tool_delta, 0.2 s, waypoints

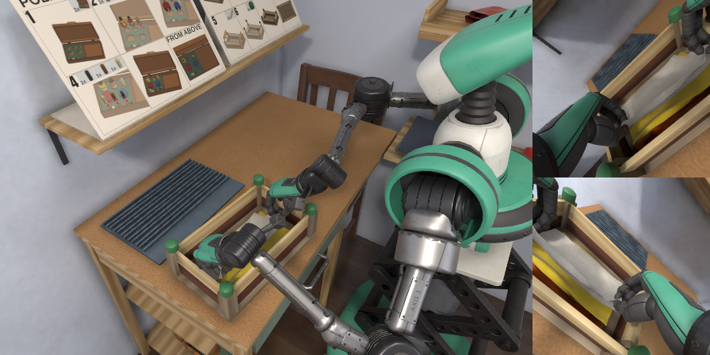R 37 705 670, -2 100 3, -84 -3 54, 0, tips 19 46 122, 23 60 124, 6 47 123, -10 43 56, -22 42 51. L -101 704 502, -2 100 0, 67 1 -74, 0, tips 17 -43 123, 23 -57 124, 4 -52 125, -10 -42 56, -22 -41 51. Base. Camera 1585, 0 65 76, 100 0 0

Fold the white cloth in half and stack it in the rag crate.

R500499501t499517491i499493498m499493495r500500500l500500500 L500501501500500500500t501482491i498506498m501510495r500500500l500500500 B500500500
